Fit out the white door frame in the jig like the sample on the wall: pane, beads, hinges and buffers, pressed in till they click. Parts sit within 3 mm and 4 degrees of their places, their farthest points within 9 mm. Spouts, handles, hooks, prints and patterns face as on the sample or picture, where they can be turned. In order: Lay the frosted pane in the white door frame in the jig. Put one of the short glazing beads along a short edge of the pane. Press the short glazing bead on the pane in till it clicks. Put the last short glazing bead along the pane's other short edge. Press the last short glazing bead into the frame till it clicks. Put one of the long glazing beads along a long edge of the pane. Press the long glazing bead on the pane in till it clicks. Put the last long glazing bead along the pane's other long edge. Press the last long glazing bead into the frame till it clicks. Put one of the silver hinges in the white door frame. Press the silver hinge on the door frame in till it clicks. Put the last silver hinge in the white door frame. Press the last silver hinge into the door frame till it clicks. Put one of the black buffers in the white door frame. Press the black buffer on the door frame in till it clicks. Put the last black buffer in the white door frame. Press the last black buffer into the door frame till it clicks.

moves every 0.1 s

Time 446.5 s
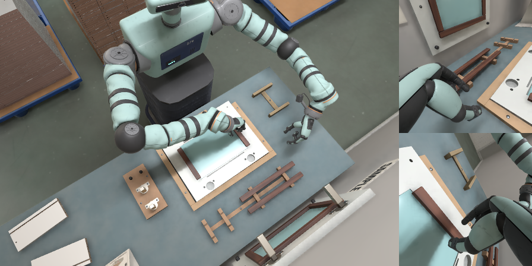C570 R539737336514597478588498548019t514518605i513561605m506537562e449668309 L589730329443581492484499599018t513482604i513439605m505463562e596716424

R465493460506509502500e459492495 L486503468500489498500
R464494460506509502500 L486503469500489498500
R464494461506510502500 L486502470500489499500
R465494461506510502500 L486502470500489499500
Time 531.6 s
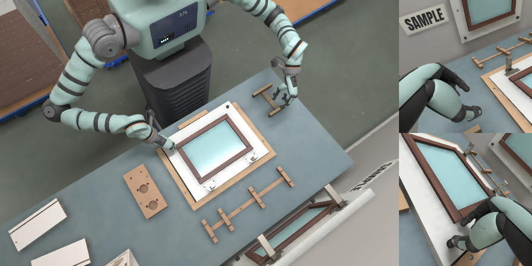C570 R471746327508599513585500447011t513523604i513558605m505536562e375700346 L580719363458587473446500584020t512483605i513438605m506463562e584709462

R499499500t500472500i500516500 Lt500516500i500484500
R498491501t500464497i500517500 Lt500514500i500487500
R495481501501501498500t500477497
R492476500502502498500t500497499
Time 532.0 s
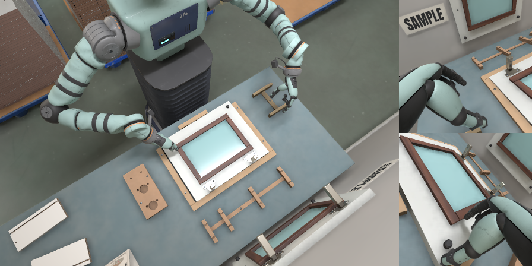C570 R471742327509599514585500447052t513492603i512577606m505536562e374697345 L580719362458587473446500584044t512499605i513422606m506463562e584709462

R488477498503503497500t500507501
R484479495505504496500e484476505
R480481494506504496500
R478482493506505495500
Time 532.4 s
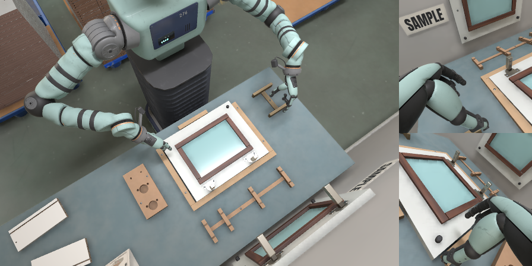C570 R464733325515597520582499442047t513498604i512579606m505536562e367685347 L580719362458587473446500584046t512501605i513421606m506463562e584709463

R477483493506505495500
R477483494507505495500e484468512
R479484495506505496500e487475513
R482486495505504496500e490480512
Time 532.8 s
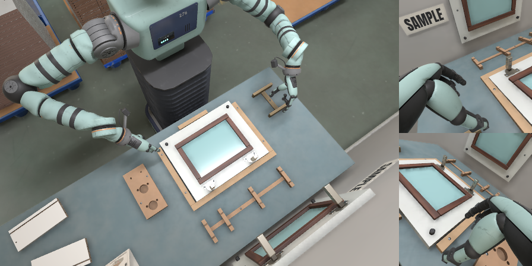C570 R455726322524593528577499436046t513499604i512579606m505536562e359671352 L580719362458587473446500584046t512501605i513421606m506463562e584709463

R486489496504503497500e492486510
R490492498503502498500e496495507
R495495499
R498497500
